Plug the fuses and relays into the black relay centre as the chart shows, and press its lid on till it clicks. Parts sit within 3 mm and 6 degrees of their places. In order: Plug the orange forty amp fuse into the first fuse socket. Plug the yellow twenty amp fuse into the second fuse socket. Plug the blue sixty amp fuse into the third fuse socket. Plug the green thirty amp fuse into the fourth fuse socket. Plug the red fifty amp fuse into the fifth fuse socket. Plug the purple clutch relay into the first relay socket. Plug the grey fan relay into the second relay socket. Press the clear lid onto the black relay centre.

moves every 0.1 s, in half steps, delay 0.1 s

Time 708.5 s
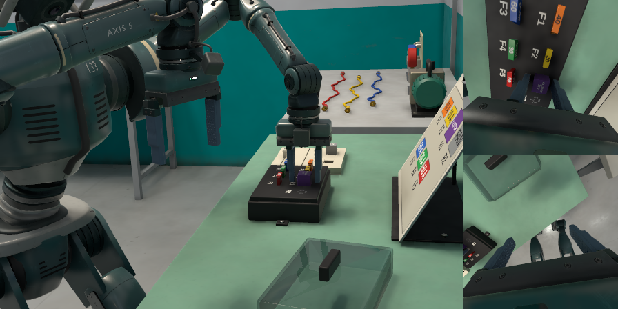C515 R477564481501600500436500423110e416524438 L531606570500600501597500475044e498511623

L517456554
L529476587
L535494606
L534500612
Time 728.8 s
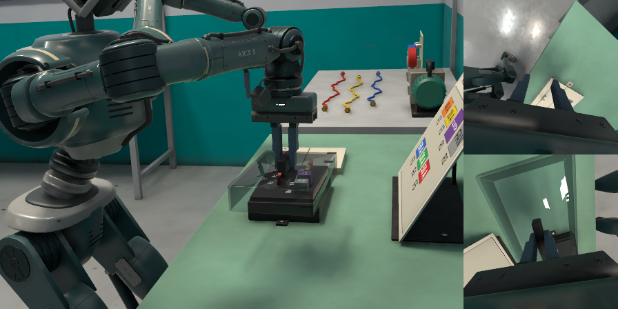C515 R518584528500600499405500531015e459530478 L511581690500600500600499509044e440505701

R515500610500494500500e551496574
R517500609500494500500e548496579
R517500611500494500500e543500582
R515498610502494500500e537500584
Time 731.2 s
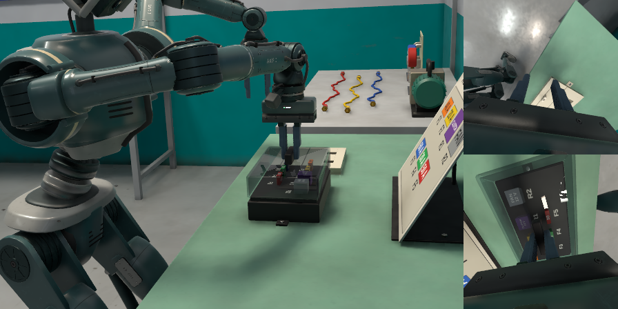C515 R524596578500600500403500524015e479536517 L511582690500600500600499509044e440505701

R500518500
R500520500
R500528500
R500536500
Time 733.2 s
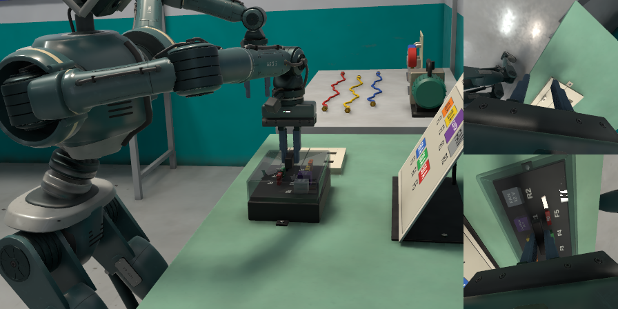C515 R524598578501600500403500524015e479537517 L511581690501600500600499509044e440504701

hold
R500500500
R500496500500500500522
R500472500
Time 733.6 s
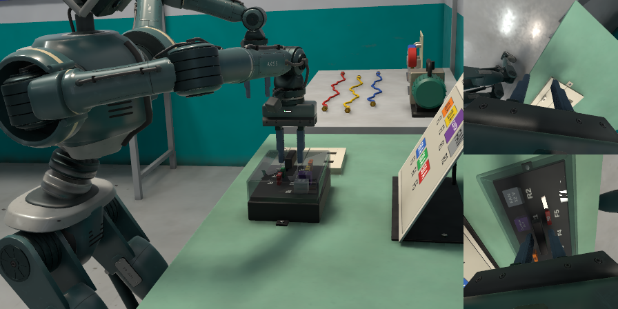C515 R524598578500600500403500524039e479537517 L511582690500600500600499509044e440504701

R498444499
R486424487
R471420474
R455432458
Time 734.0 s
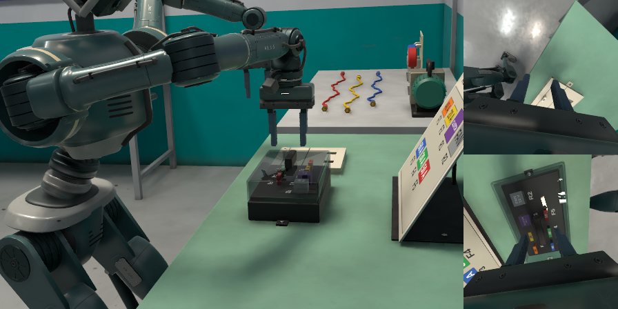C515 R522586577500600500403500524052e478532516 L511582691500600500600500509044e440504701

R444450450e472464435
R450468455
R463480468
R480490484
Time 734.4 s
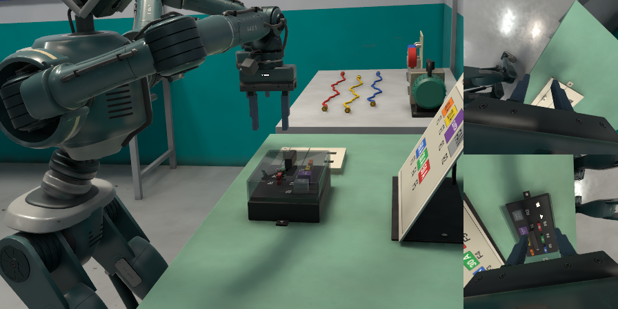C515 R512576567501600501403501524052e473525504 L511582690501600500600499509044e440505701

hold
hold
hold
hold
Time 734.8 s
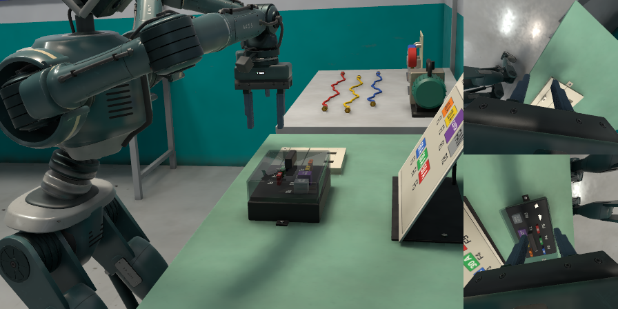C515 R510575566500600500403500524052e472524501 L511582690501600500600499509044e440505701

hold
hold
hold
hold
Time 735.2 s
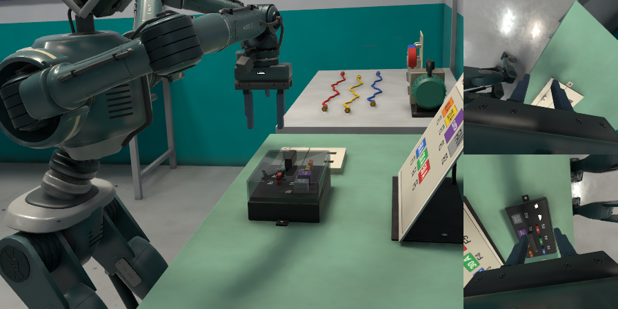C515 R510575566500600500403500524052e472524501 L511582690501600500600499509044e440505701

hold
hold
hold
hold
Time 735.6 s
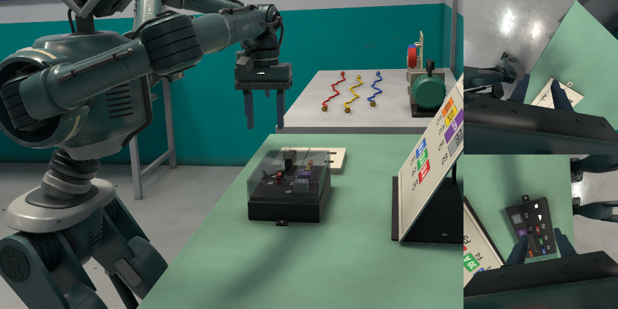C515 R510575566500600500403500524052e472524501 L511582690500600500600499509044e440505701

done
